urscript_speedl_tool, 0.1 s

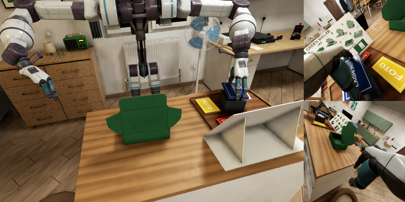R -531 443 710, 14 99 -8, 77 -16 -61, 24, tips 21 27 153, 22 89 154, 8 55 93. L 427 507 792, 0 100 -1, 8 1 100, 119, tips 22 26 145, 30 -139 149, 6 -139 149. Base. Camera 640, -3 57 82, 100 5 0

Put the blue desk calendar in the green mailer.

speedl(in_tool([0.000, 0.000, 0.000, 0.00, 0.00, 0.00]), a=5) # right
rq_move(204) # right
set_thumb([0.000, 0.000, 0.000]) # right
set_index([0.000, 0.000, 0.000]) # right
set_middle([0.000, 0.000, 0.000]) # right
speedl(in_tool([0.207, -0.108, 0.007, 0.03, 0.03, 0.65]), a=5) # left
rq_move(0) # left
set_thumb([0.000, 0.000, 0.000]) # left
set_index([0.000, 0.000, 0.000]) # left
set_middle([0.000, 0.000, 0.000]) # left
set_base([0.000, 0.000, 0.00])
